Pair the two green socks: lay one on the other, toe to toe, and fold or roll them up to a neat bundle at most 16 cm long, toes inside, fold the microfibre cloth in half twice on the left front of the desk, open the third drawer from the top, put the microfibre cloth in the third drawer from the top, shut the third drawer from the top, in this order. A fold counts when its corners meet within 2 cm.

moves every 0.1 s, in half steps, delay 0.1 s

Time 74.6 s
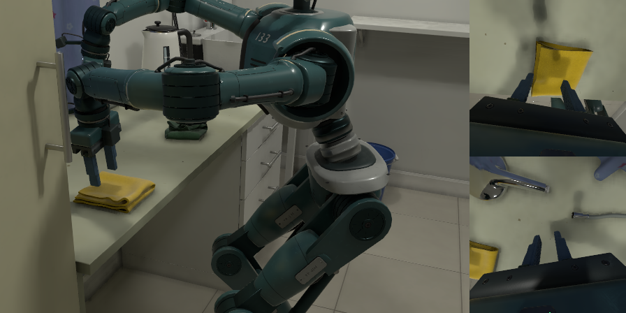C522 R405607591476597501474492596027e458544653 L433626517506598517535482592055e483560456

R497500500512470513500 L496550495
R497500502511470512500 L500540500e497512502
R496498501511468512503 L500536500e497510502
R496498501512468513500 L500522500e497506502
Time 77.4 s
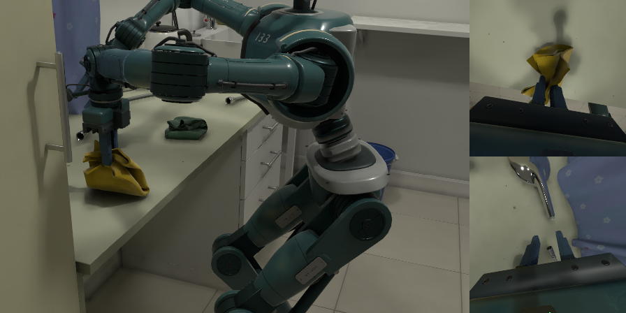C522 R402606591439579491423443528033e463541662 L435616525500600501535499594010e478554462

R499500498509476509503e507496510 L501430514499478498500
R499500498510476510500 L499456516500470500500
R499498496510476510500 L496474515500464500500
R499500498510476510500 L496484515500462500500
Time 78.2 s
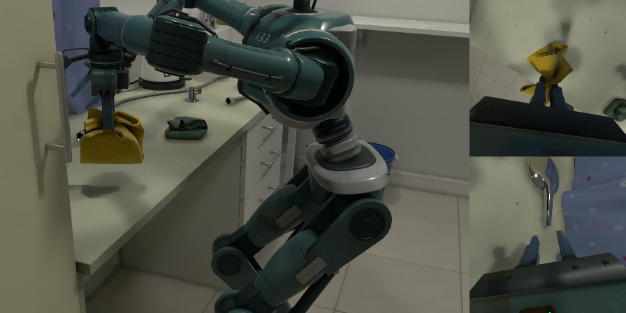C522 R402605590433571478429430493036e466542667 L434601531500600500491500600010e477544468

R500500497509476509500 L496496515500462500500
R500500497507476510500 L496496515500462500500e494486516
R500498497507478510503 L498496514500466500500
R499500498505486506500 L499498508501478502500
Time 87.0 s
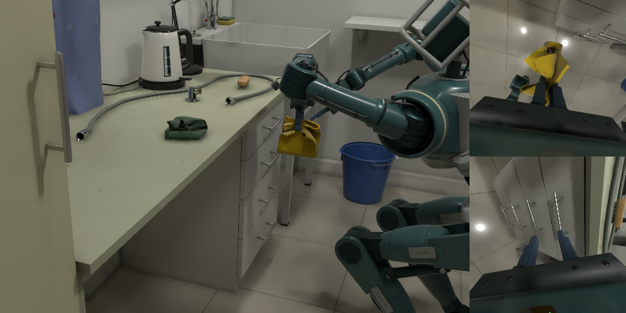C522 R570657741429567523437426521039e673593755 L556652680500600500531500595009e543591605

R500544500e500544500 L500544500e500544500
R500540500e502542499 L500540500e500542500
R500532500e503536498 L500532500e502538499
R500524500e503528498 L500524500e503530500
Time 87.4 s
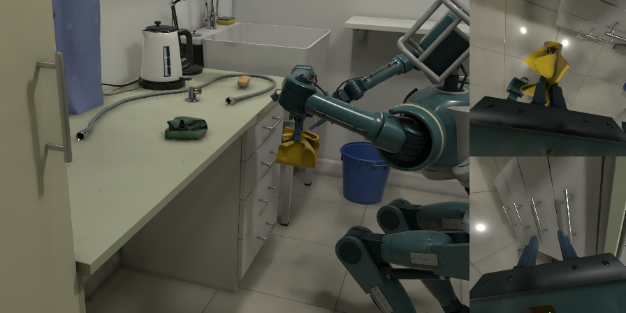C522 R570666741429567523437426521039e673602755 L556661680500600500531500595009e543601605

R500514500e502516499 L501514502e500516500
hold
hold
hold
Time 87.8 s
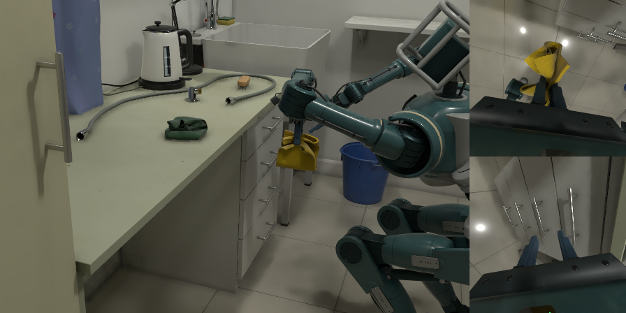C522 R570668741429567523437426521039e674606755 L556663680500600500531500595009e543605605

hold
hold
hold
hold
R494540505
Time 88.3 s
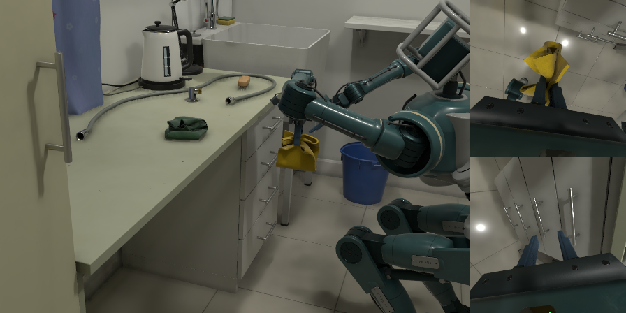C522 R570668741429567523437426521039e674606755 L556663680500600500531500595009e543605605

R484580509
R480602510500502500500 L500500500
R481598508
R483598510e466562500
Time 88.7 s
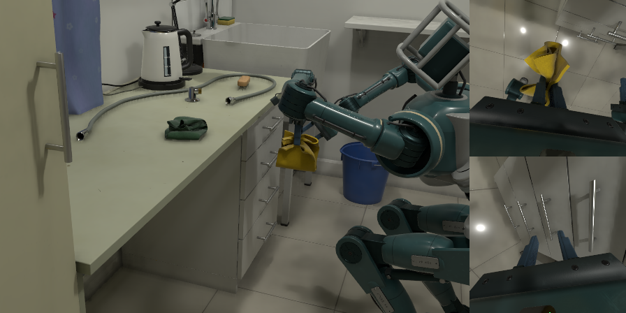C522 R566684742430567524437426522039e669614756 L556663680500600500531500595009e543605605

R481596508
R481596508
R481596508500502500500
R481596511
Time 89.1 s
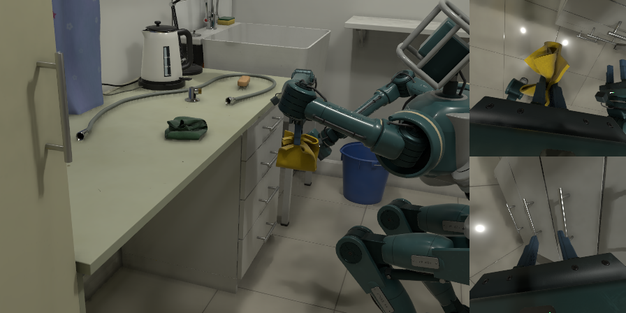C522 R563705745430567524437426522039e662628756 L556663680500600500531500595009e543605605

R481596511
R481598511e472566478
R481590508
R489556505501502502500
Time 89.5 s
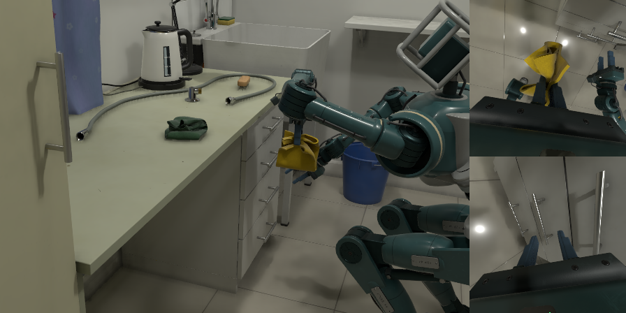C522 R559726747430567525437426522039e656643752 L556663680500600500531500595009e543605605

hold
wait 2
R500500500
hold
R487514502
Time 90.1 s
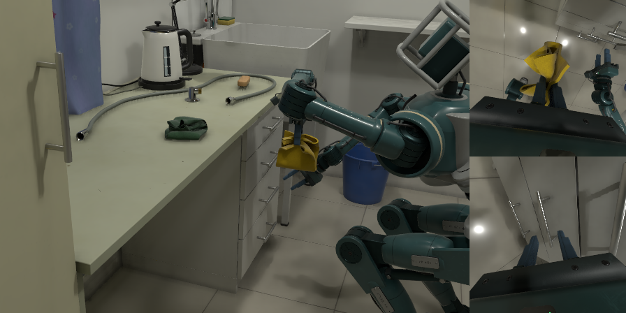C522 R558731747430567526437425523039e654649750 L556663680500600500531500595009e543605605

R464538508
R449556515
R443560516
R447552516
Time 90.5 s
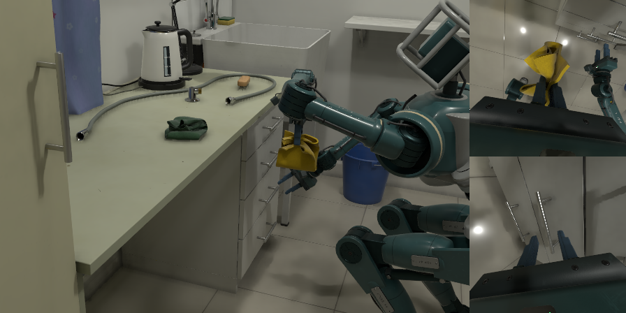C522 R552738749430567526437426523039e648654745 L556663680500600500531500595009e543605605

R458540513
R467530512
R473526510
R480516507
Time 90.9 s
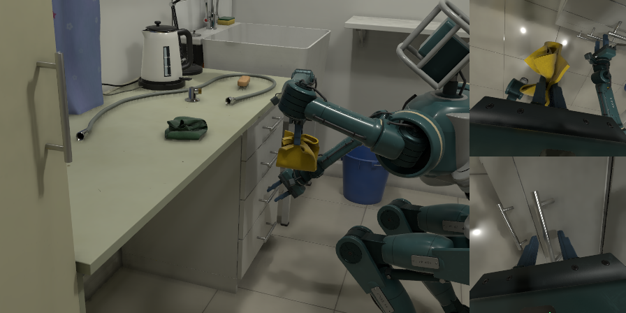C522 R542748753430567525437426523039e636663731 L556663680500600500531500595009e543605605

R490508503
hold
hold
R500500500500500500462
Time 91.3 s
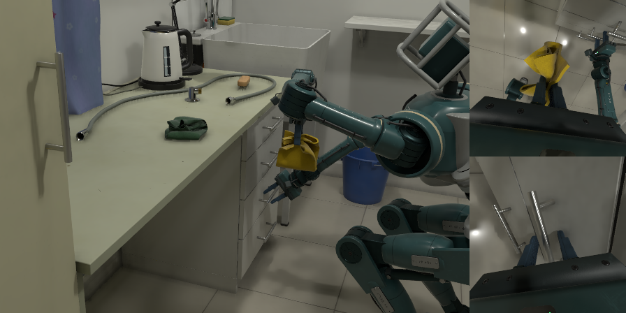C522 R540750753430567526437426523038e635664728 L556663680500600500531500595009e543605605

hold
hold
hold
R500500500
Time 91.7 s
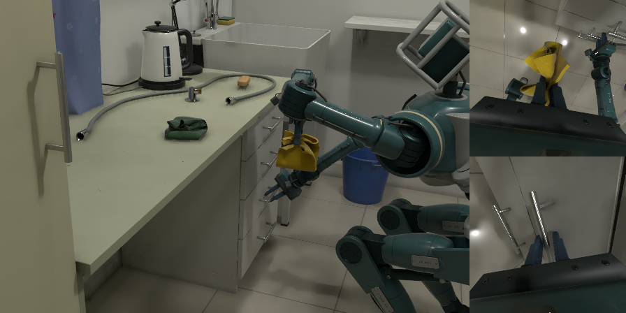C522 R540750753430567526437425523017e635665728 L556663680500600500531500595009e543605605

hold
hold
hold
R520500493 L498536497500502500500
R544500486 L495572496
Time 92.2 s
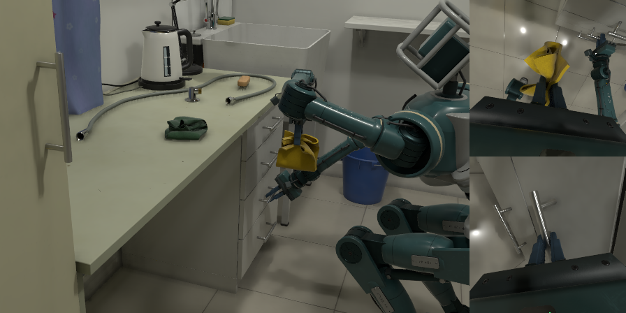C522 R540750753430567526437426523012e635665728 L556663680500600500531500595009e543605605

R569500475 L494588495500504500500
R584502469499498498500e574494562 L496586495
R590502467 L496586495500504500500
R592502466 L494580495
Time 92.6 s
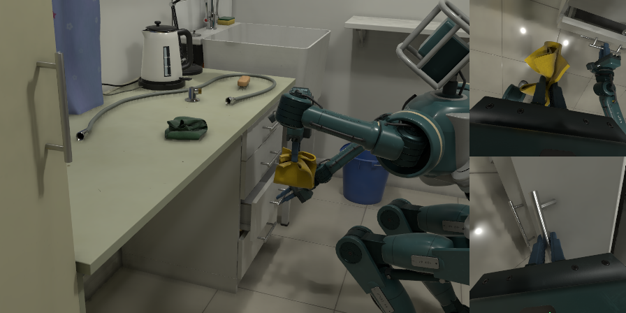C522 R553750748430567526438425523012e648665740 L555680679500600500533500594009e541613606

R594502467 L495550496
R594502467 L499518498501502502500
R594502467e571500523
R594502467e567498518
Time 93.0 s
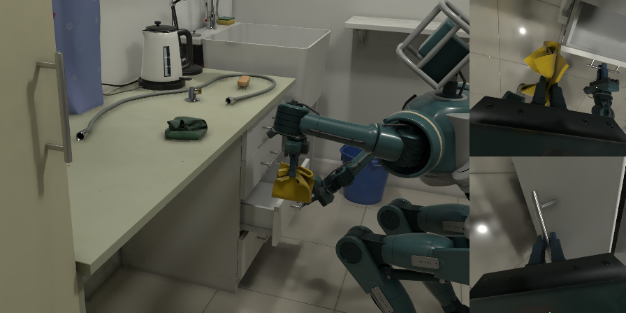C522 R573749741430567526437425523012e665665748 L554691678500600500534500594009e540618606

R596502466
R596504466
R594504467
R592504466
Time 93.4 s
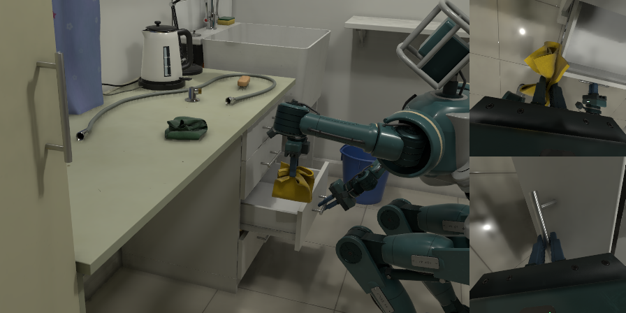C522 R592749734430566526438425523012e680666751 L554691678500600500534500594009e540618606

R579504470e551496503
R562504477
R533504488
R514504495
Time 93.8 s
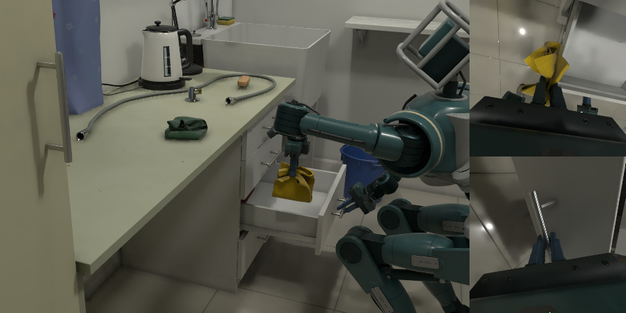C522 R609749728430566526438425522012e692665751 L554691678500600500534500594009e540618606

hold
hold
hold
L512502543503500498500
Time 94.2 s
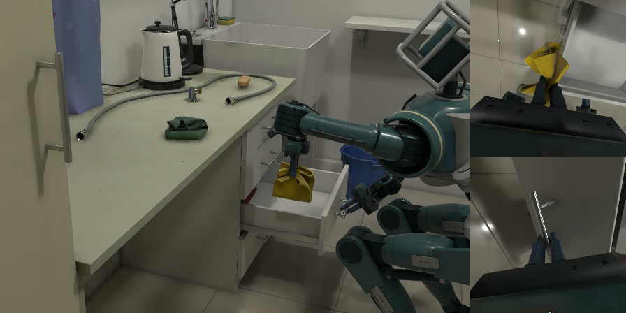C522 R610749728430566526438425522012e693665751 L554691678500600500534500594009e540618606

L524504589509500496500e516504570
L531504608510502497500
L528502608513502498500
L528504608514502495500
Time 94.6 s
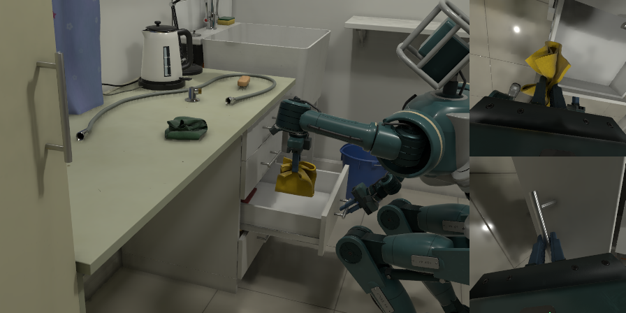C522 R610749728430566526438425522012e693665751 L559692693502600504534495594009e543619618

L529504609514500495500
L531504608513500498500
L529502609513500498500
L528504608515500497500
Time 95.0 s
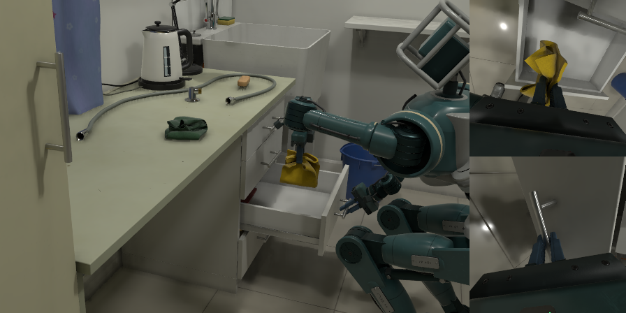C522 R610749728430566526438425523012e693665751 L565693716505599512534487593009e551624635

L529504609515500497500
L529508609515502497500
L527516603516502496500
L518544576523500494500
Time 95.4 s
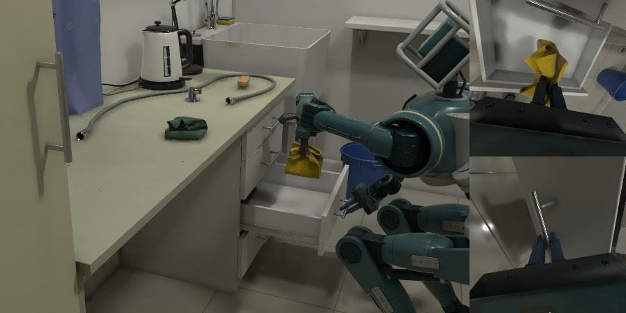C522 R610749728430567526437425523012e693665751 L572694738508597521534477591009e565630652

L511574549527500493500
L502592523529500492500
L500596507527500490500
L496594495524500492500
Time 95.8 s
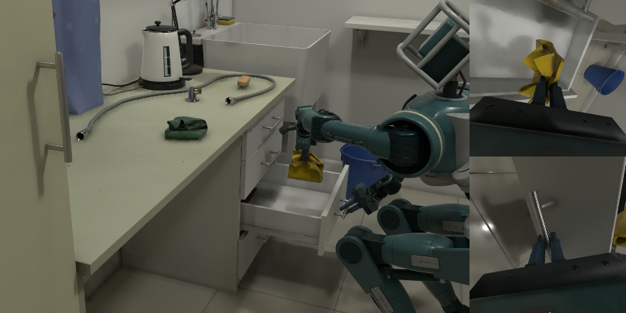C522 R610749728430567526437425523012e693665751 L575707750514592536532461586009e572642656

L493590487518500494500
L491580477506500498500
L485572466496500501500
L484566457490500503500
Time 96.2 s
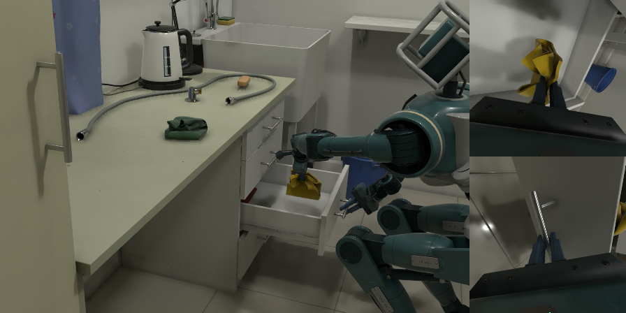C522 R610749728430567526437425523012e693665751 L574726747517586547530450581009e569654650

L481564452486498505500
L482560451485498506500
L484558450485500506500
L481554450482500506500
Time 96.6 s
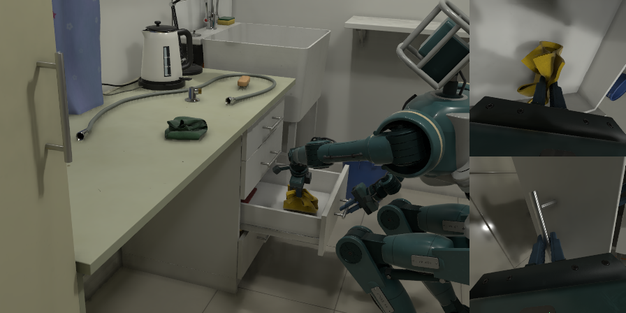C522 R610749728430567526437425523012e693665751 L571739738514591539531458585009e569659647

L481550450480500507500
L483544453482500506500
L483538453483500507500
L483532456483500507500
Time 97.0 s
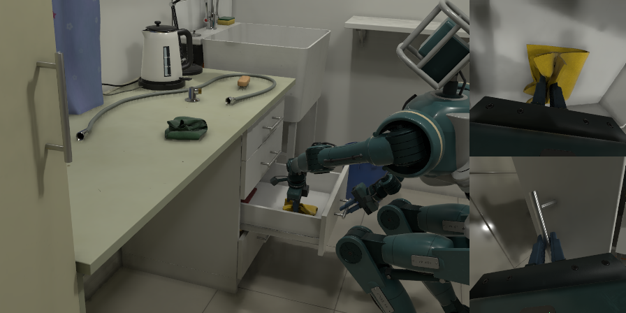C522 R610749728430567526437425523012e693665751 L567750727510596527533471590009e569663646

L486526461485500506500
L492514476490500503500
hold
L500504497
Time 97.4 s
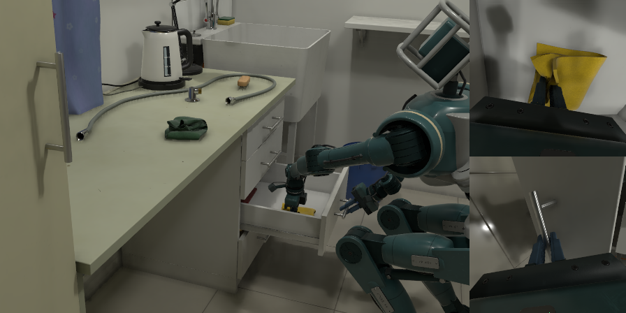C522 R610749728430567526437425523012e693665751 L564755720506598519534480592009e569664645

hold
L502504499500500500510
L499502496500500500505
L499502491497500500519
